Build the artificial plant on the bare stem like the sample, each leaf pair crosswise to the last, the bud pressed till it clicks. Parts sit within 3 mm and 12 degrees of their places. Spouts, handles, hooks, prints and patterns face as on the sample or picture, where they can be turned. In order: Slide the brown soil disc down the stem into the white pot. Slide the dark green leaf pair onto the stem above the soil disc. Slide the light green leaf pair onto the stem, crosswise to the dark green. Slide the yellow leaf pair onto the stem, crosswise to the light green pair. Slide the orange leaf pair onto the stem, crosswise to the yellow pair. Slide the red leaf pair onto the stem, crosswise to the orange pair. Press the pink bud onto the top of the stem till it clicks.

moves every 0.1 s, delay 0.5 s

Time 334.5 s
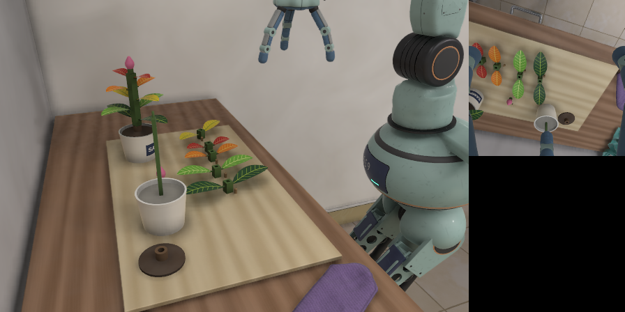C527 R529544457501600500510500401142t500418647i571541647m429541647e608460486

hold
B500501500
B501505500
B502510500
B503516500
B505520500
B506524500
B506528500
B506531499
B507533499
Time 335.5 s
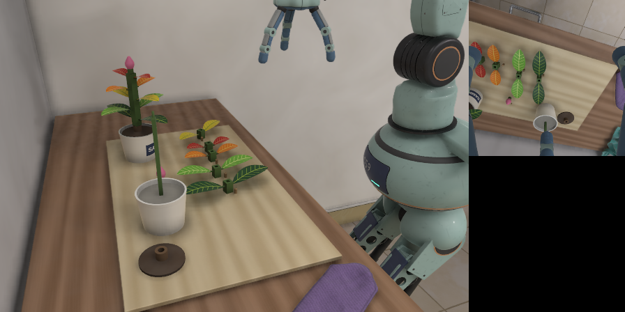C527 R529544455501600500510500401142t500418647i571541647m429541647e608460484

B508535500
B508536500
B508537500
B507536500
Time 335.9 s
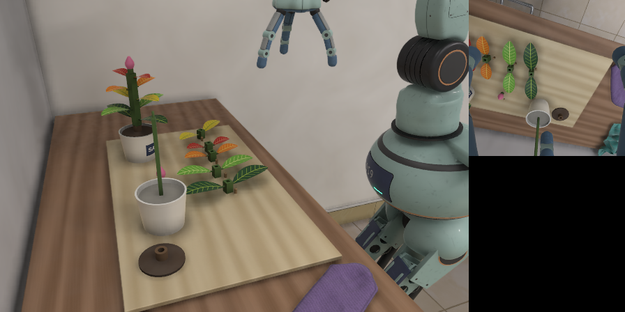C527 R527544443501600500510500401142t500418647i571541647m429541647e606460470

B507536500
B507534499
B507531499
B506527500
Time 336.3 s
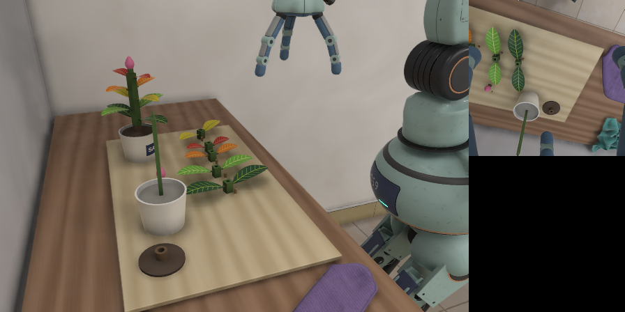C527 R525544427501600500510500400142t500418647i571541647m429541647e604460454

B505524500
B504520500
B503516500
B503511500
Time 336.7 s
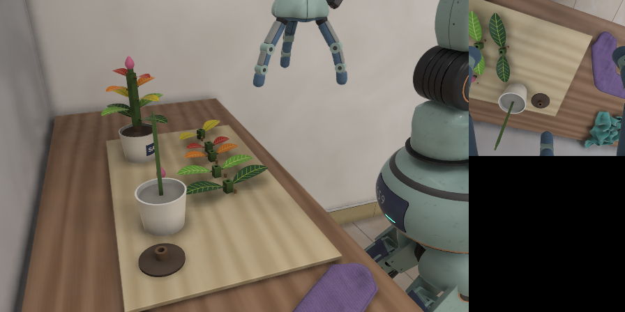C527 R524544413501600500510500400142t500418647i571541647m429541647e603460442

B502505500
hold
hold
hold
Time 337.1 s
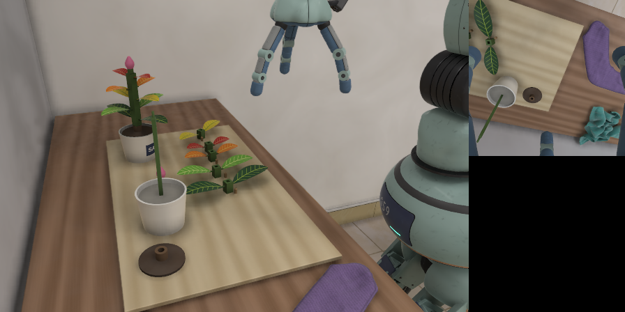C527 R523544402501600500510500400142t500418647i571541647m429541647e602460431

hold
hold
hold
hold
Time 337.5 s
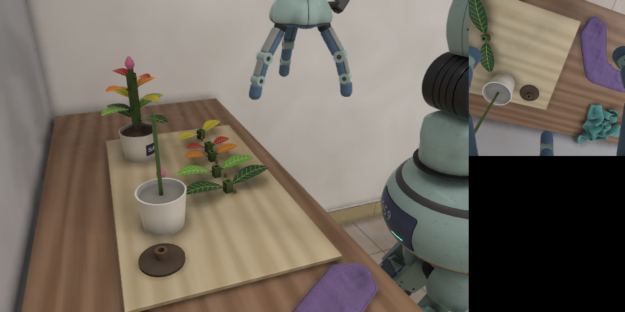C527 R522544399501600501510500400142t500418647i571541647m429541647e601460428

Rt500502500i495497501m505497501
Rt500519506i480488506m517490505
Rt500533508i478487506m517490505
Rt500533506i478487504m516491503
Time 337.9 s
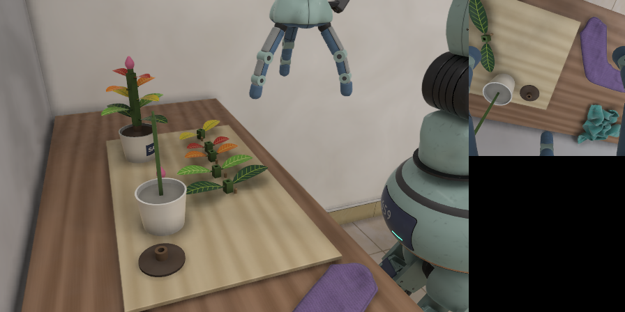C527 R522544400501600500510500400142t500418647i571541647m429541647e601460428

Rt500533502i477487501m511494500
Rt500533497i478487499m508496499
Rt500533495i479488498m507496499
Rt500526492i481490497m507496498
Rt500515495i483491497m507496498
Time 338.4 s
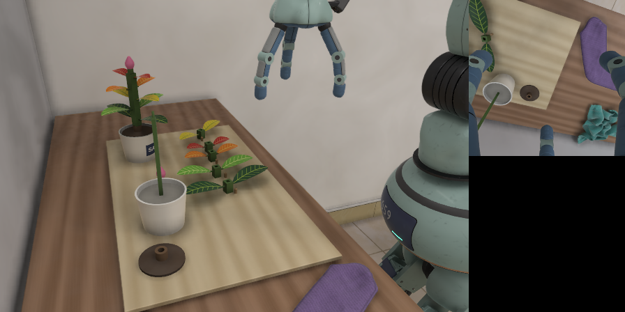C527 R522544400501600500510500400116t500434652i556532651m441534650e601460428

Ri485491497m507496498
Rt500502499i486492496m506496497
hold
R499501500
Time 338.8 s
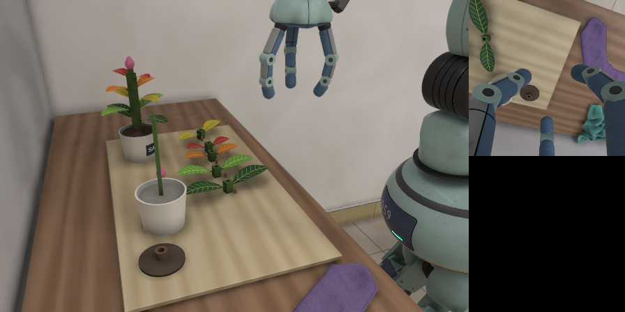C527 R522544400501600500510500400059t500477652i531518652m453527650e601460428

R495505499499503500500
R490511498497506500500i499499500
R482519497495510500500
R476525496494513500500
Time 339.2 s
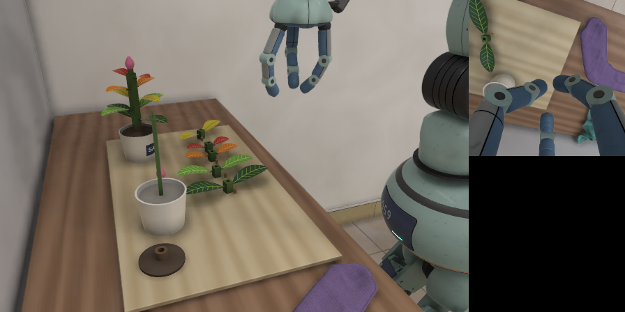C527 R522544400501600500510500400028t500492647i512507648m462522648e601460428

R473529495493515500500
R471531495492516500500
R471532496492516501500
R471533495492516501500
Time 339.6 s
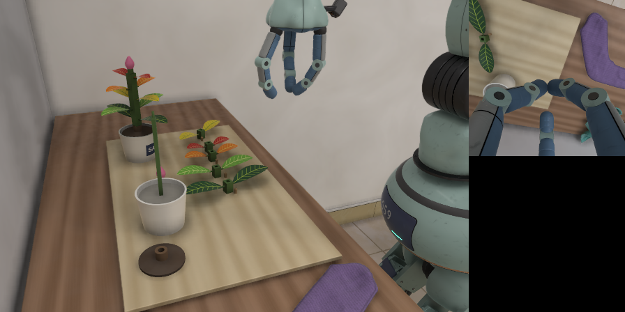C527 R520547399501600498505498400023t500492646i508505647m464520646e599460427

R471532495492516501500
R470532495492516501500
R471531495492517500500
R471532495492517500500
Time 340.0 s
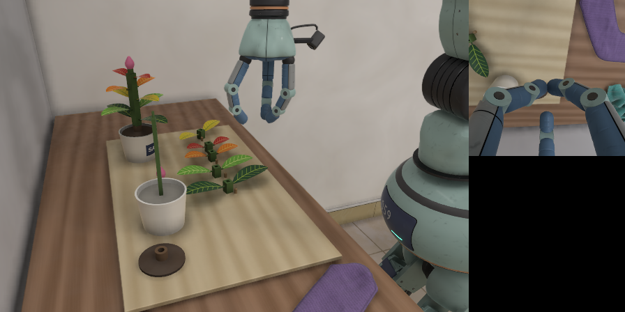C527 R509559397500599488484488402023t500492646i508504647m464520646e587463424

R471532494492516501500
R471532494492516501500
R471532495492517501500
R471531495492517501500
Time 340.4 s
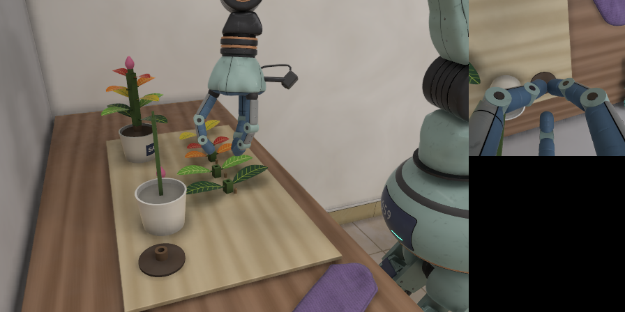C527 R496573394495597477461477411023t500492646i508504647m464520646e573468422

R474529495493515501500
R477526495494513501500
R483519496495510501500
R489512497496507500500
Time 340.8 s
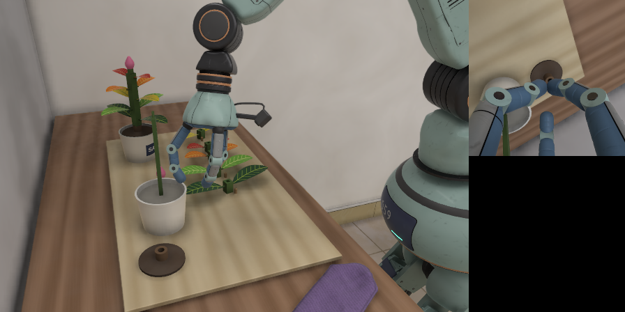C527 R483587391489594468440468427023t500492646i508504647m464520646e559475421

R494506499
hold
R500500500500500501500
hold
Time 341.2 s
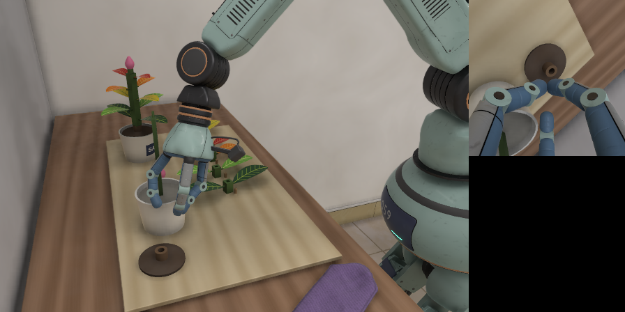C527 R470601389480590461424461447023t500492646i508504647m464520646e546486420

hold
R501504495
R501510490
R502516485
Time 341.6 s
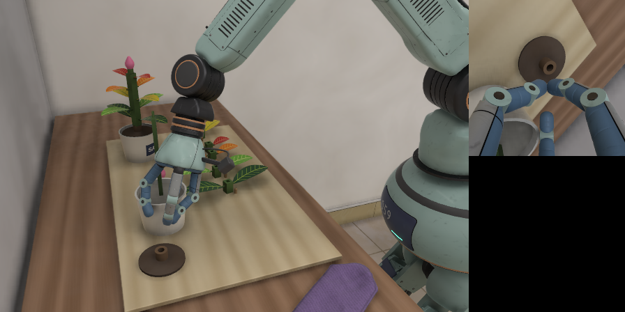C527 R468603388479589460422460452023t500492646i508504647m464520646e544487421

R502519483
R501520485
R500519489
R499515495
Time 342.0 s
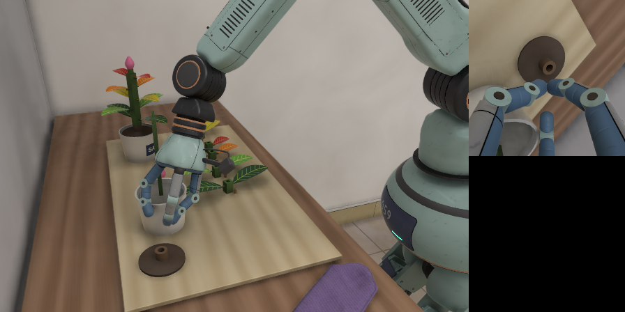C527 R468604387478589460422459452023t500492646i508504647m464520646e544487420

R498511499
R498506500
hold
Rt500499501
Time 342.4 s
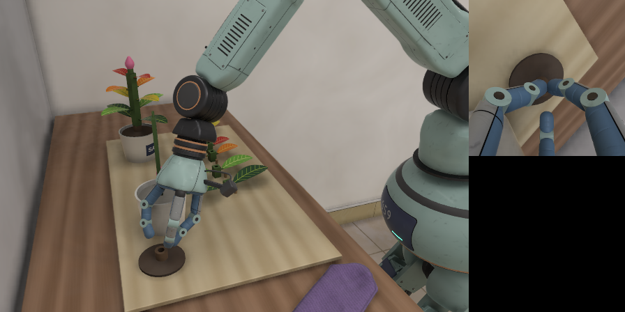C527 R469612381478589460422459452023t500492646i508504647m464520646e541491417

hold
Rt500497502m505497501
Rt500498501m504498501
Rm505498501
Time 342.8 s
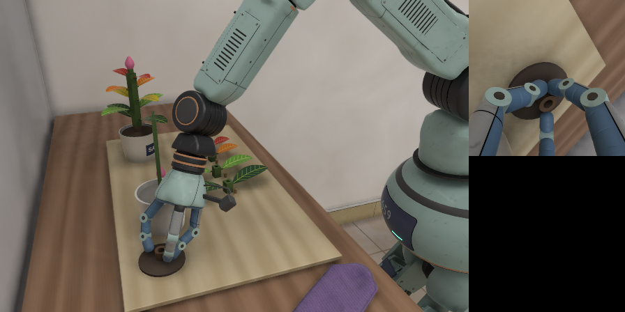C527 R468617380478589460422459452022t500493646i507505647m464520646e538495415

R500501500t500497501m505497500
Rm506497500
Rt500496502m506496500
Rm506496499
Rm506496499
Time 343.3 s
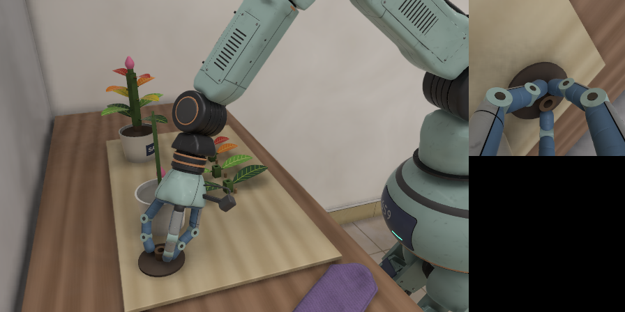C527 R468616380478589460422459452019t500493646i508505647m468518647e538494415

hold
hold
R500493500t500496502
R500482499
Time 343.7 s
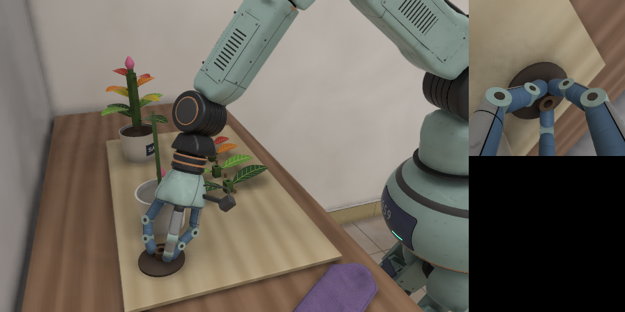C527 R468616380478589460422459452017t500492647i508505647m472516648e538494415

R502470499500501500500t500499501
R505461499500502500500
R509456498500503500500
R512453497500504500500
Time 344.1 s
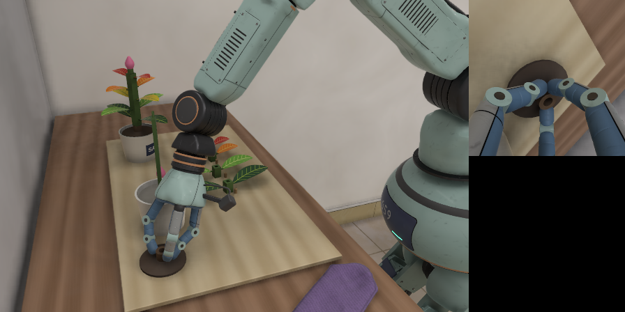C527 R468616380478589460422459452016t500491647i508504647m474515648e538494415

R514451496500505500500
R515451496500506500500
R515450497500506500500
R514450499500506500500
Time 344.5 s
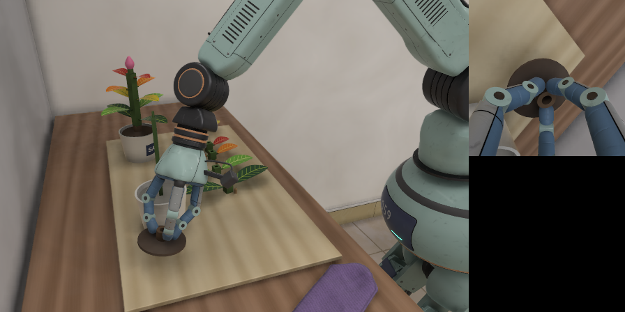C527 R470600379477589461421459454016t500489649i508503647m475514647e547484417

R509450506500506500500
R503452515500506500500
R496457526500506500500
R490464534500505500500
